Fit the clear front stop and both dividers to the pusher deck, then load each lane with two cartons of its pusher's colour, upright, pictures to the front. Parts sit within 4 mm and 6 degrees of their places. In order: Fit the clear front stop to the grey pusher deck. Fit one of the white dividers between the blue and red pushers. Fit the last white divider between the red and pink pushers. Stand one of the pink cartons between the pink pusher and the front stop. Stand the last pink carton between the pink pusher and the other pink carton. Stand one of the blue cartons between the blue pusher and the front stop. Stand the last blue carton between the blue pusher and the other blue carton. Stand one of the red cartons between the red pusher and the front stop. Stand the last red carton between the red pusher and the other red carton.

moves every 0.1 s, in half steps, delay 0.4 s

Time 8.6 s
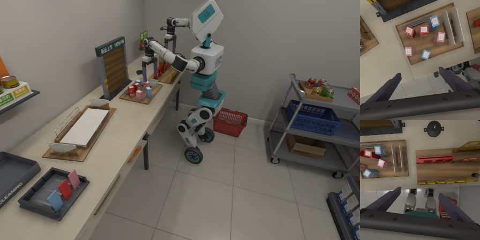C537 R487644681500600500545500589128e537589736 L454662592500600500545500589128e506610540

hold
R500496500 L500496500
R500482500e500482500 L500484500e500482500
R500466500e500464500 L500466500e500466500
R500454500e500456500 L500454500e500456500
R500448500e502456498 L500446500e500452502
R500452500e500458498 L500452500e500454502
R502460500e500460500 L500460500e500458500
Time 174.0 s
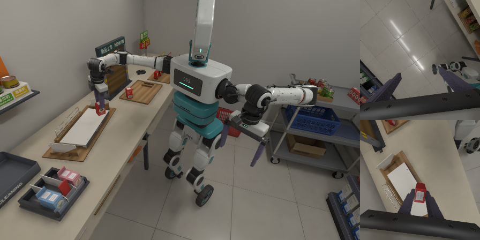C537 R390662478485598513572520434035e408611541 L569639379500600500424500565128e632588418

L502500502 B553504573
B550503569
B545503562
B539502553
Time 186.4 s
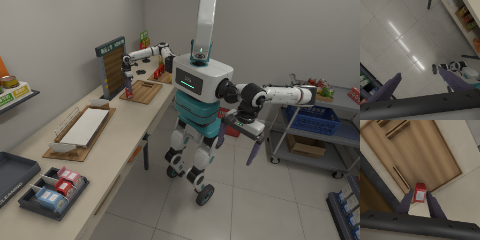C537 R408696599500600500555500416044e476617629 L563639383500600500431500572128e628587416

hold
R500500500500500500497
hold
hold
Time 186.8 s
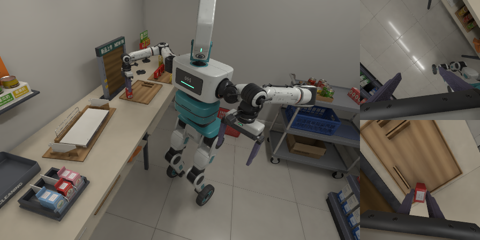C537 R408696599500600500555500416038e476617629 L563639383500600500431500572128e628587416

hold
R500486500
R500468500
R502440500e507502503
R502416500
R500402498500498500500
R497402494500494500500
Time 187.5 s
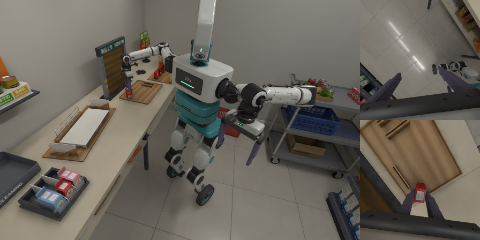C537 R408695599500600500555500416035e476617629 L563639383500600500431500572128e628587416

R492422481502482500500
R490450467502470500500e470484491
R486476458502464502500e472482491
R486492456502462502500e472492491
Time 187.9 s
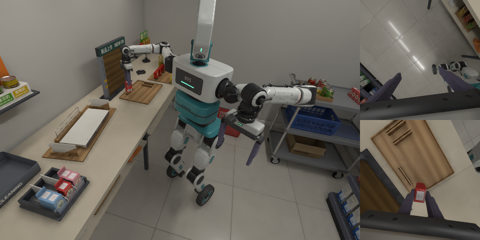C537 R408675599500600500556500417035e476615629 L563639383500600500431500572128e628587416

R486496456502460502500
R484496456502460502500
R486498458502462500500
R486496458502462500500
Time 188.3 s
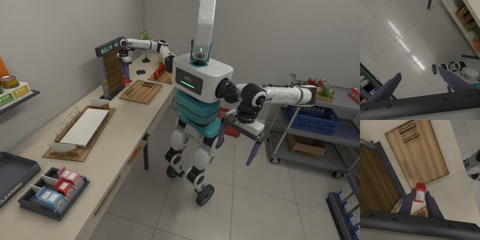C537 R406666593499600501570501429035e472612628 L563639383500600500431500572128e628587416

R486496458502462502500
R486498456502462502500
R486496456502462502500
R486496458502462500500
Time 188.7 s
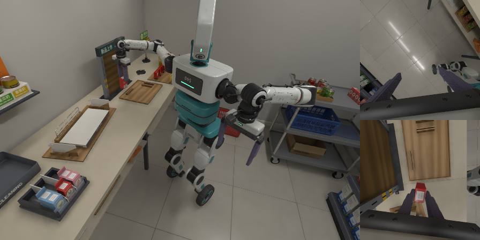C537 R403666583498600502588503453035e464612625 L563639383500600500431500572128e628587416

R488498457502462500500
R488498457502462502500
R488496457504462501500
R490496457504462499500
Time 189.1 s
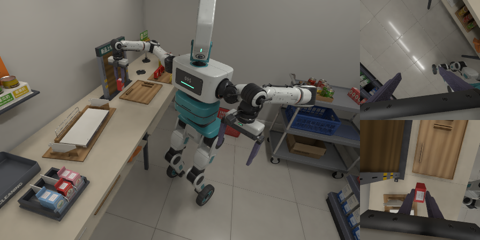C537 R400665574496600504598504481035e456613621 L563639383500600500431500572128e628587416

R490496457504462499500
R490496457502462500500
R492498457504462499500
R494498458504462499500
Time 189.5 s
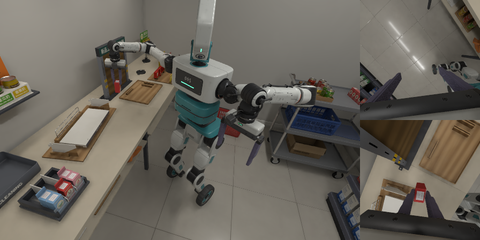C537 R397664565495600505599505510035e449614617 L563639383500600500431500572128e628587416

R494498456504462499500
R494496458504462499500
R496498458504462499500
R496498458504462499500e474500470
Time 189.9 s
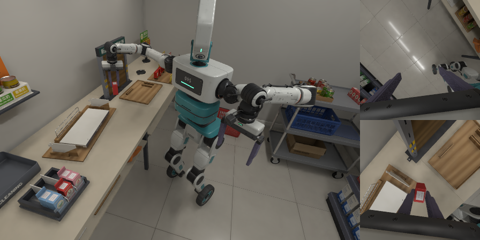C537 R395664554494600506591503542035e439615609 L563639383500600500431500572128e628587416

R496498458504462499500e473498466
R496498458504462499500e475498466 Le500498500
R496498458506462499500e475502466
R496496458506462499500e475502464
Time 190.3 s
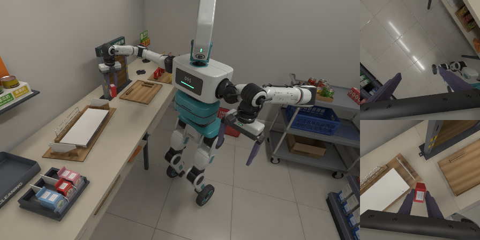C537 R394663546493599507577501563035e435617604 L563639383500600500431500572128e628587416

R498498458504462499500e477502466
R498496458504462499500e479502465
R500496457506462499500e479502463
R501498459506462497500e479500463
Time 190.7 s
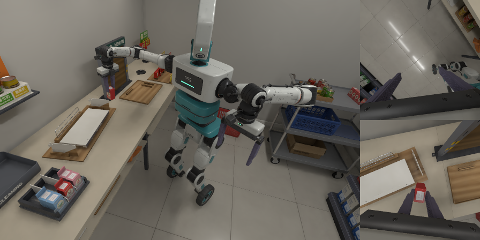C537 R393663536491599509553497585035e428617594 L563639383500600500431500572128e628587416

R500498457506462497500e481500463
R500498457506462497500e483500462
R501498459506462499500e485498462
R501498459506462499500e485498464
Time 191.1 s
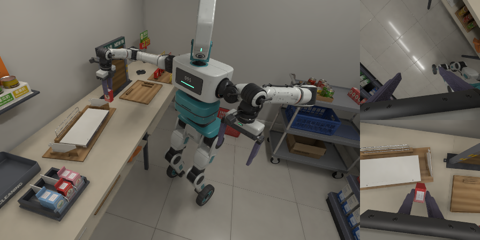C537 R392663526490599511526492596035e423617586 L563639383500600500431500572128e628587416

R501498459506462497500e489486463 Le500502500
R502498457506462497500e492476467
R502496457506462497500e491480463
R503496459506462497500e493476465
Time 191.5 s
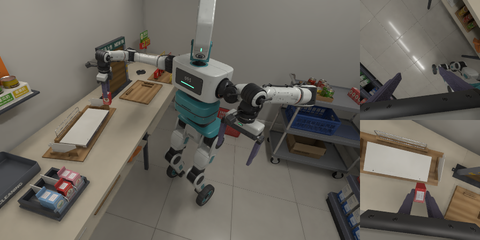C537 R392662518489599512500488599035e421617579 L563639383500600500431500572128e628587416

R503500459506464497500
R503498459506464497500
R503498459508462497500e497480460
R503498461508462497500e499476462
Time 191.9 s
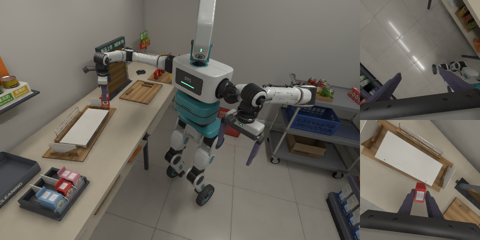C537 R393662509488598513471484594035e419613571 L563639383500600500431500572128e628587416

R502496465506470499500
R502498475504478499500
R500500488502488500500
R501500496
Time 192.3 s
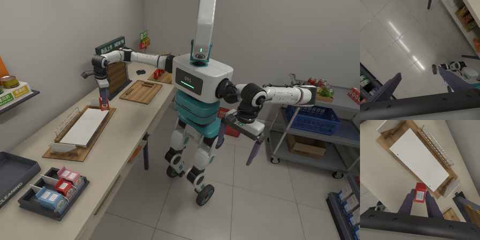C537 R393662500487598514445481582035e417609563 L563639383500600500431500572128e628587416

hold
hold
B501500501
B506500508
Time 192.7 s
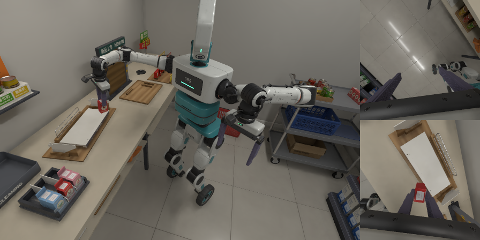C537 R393662494485598515432479570035e417608557 L563639383500600500431500572128e628587416

B516500520
R499500496 L500502498 B528501535
B538502548
R499500494502498500500 L501502496 B546502559
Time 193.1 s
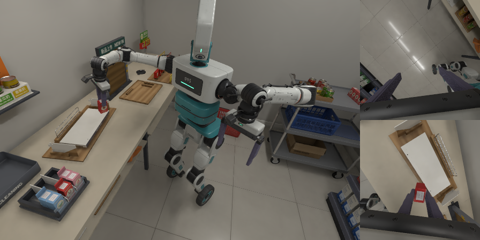C537 R393662493485598515431479570035e416608555 L563639383500600500430500571128e628587416

B552503566
R502500498 L502500500 B556504571
R502500498500500500500 B557504573
B555504572
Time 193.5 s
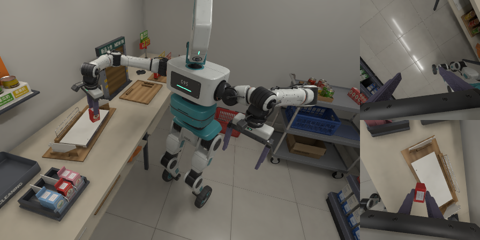C537 R388662460483598513422479559035e402608526 L571639375500600500421500561128e632588417

B552503567
R500498502 B546502559
B538502548
B528502536
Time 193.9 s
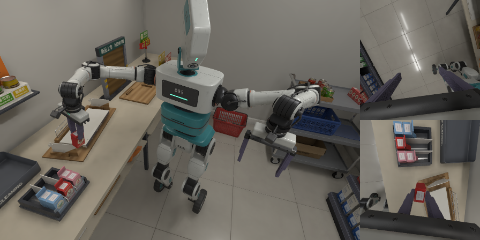C537 R388662414481598510412479543035e391608488 L585639366500600500411500545128e635588419

R499496504 L500500502 B517501522
L498498502
R497498507 L496498503
L498498502
